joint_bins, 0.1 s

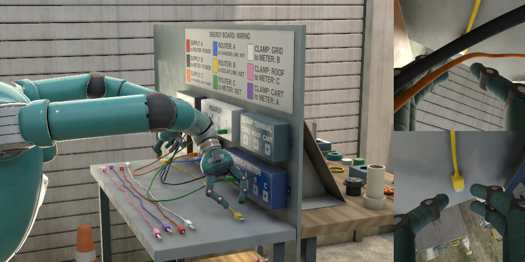R joints 111 41 -95 74 72 -102 69, 607 -245 46, 12 -66 -74, 95 -13 27, 26, tips 0 -22 146, 12 21 147, -12 21 147. L joints 107 52 -92 71 68 -103 64, 610 359 53, 1 67 -74, -92 -29 -28, 26, tips 0 22 145, 12 -21 147, -12 -21 147. Torso joints 423. Base. Camera 27 -1535 510, 34 92 -19, 94 -35 -1

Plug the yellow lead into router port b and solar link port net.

128 128 128 128 128 128 128 51 128 128 128 128 128 128 128 128 128 128 129 128 128 128 128 127 52 128 128 128 128 128 128 128 128 128 128 128 128 128
